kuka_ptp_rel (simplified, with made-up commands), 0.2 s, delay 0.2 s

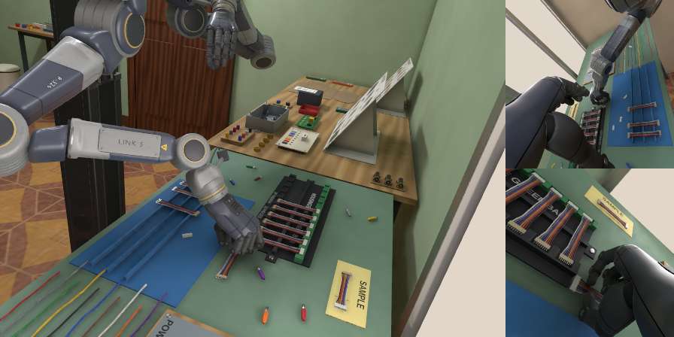R joints 97 57 -123 116 15 -54 55, 393 -297 3, 1 0 -100, 98 -18 1, 2, tips 17 35 107, 21 59 107, 6 43 66, -9 40 59, -21 40 53. L joints 41 75 -44 144 97 -82 25, 223 19 319, 6 -25 -97, -23 94 -26, 96, tips 15 12 123, 21 -106 124, 4 -106 125, -13 -107 122, -28 -104 102. Torso joints 583. Base. Camera 474 -884 490, -11 89 -44, 98 18 12

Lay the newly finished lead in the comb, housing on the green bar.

R: PTP_REL {A1 -0.03, A2 0.06, A3 0.08, A4 0.02, A5 0.10, A6 -0.02, A7 -0.03}
R: GRIP(0.0)
R: SET_thumb({thumb_x 0.3, thumb_y -1.1, thumb_z 0.3})
R: SET_index({index_x 0.3, index_y 1.3, index_z 0.6})
R: SET_middle({middle_x 0.0, middle_y 1.0, middle_z -0.5})
R: SET_little({little_x -0.3, little_y 0.9, little_z -0.9})
